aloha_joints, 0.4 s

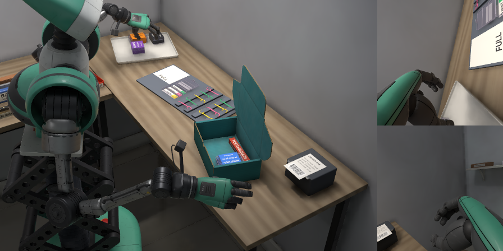R joints 0 21 35 123 42 -48 34, 516 -434 194, 74 35 -58, 63 -66 40, 24, tips 15 27 124, 24 66 125, 6 66 125, -10 41 66, -22 39 59. L joints -30 35 65 113 70 -59 -53, 329 632 124, 27 43 -86, -95 24 -17, 66, tips 15 -6 125, 24 -87 126, 7 -87 126, -10 -40 66, -21 -39 60. Torso joints 222. Base. Camera 250 -1339 1120, 11 79 -61, 99 -13 0
[-0.530, 0.612, 1.132, 1.965, 1.219, -1.036, -0.926, 0.69, 0.015, -0.006, 0.125, 0.024, -0.087, 0.126, 0.007, -0.087, 0.126, -0.010, -0.040, 0.066, -0.021, -0.039, 0.060, -0.003, 0.365, 0.613, 2.144, 0.734, -0.845, 0.595, 0.25, 0.015, 0.027, 0.124, 0.024, 0.066, 0.125, 0.006, 0.066, 0.125, -0.010, 0.041, 0.066, -0.022, 0.039, 0.059, 0.222, 0.000, 0.000, 0.000]

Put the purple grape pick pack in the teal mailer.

[-0.499, 0.652, 1.190, 1.748, 1.158, -1.054, -0.785, 0.69, 0.015, -0.006, 0.125, 0.024, -0.086, 0.126, 0.007, -0.087, 0.126, -0.010, -0.041, 0.065, -0.021, -0.039, 0.060, -0.003, 0.365, 0.613, 2.144, 0.733, -0.845, 0.595, 0.25, 0.015, 0.027, 0.125, 0.024, 0.067, 0.126, 0.006, 0.066, 0.125, -0.010, 0.040, 0.066, -0.021, 0.039, 0.060, 0.222, 0.000, 0.000, 0.000]
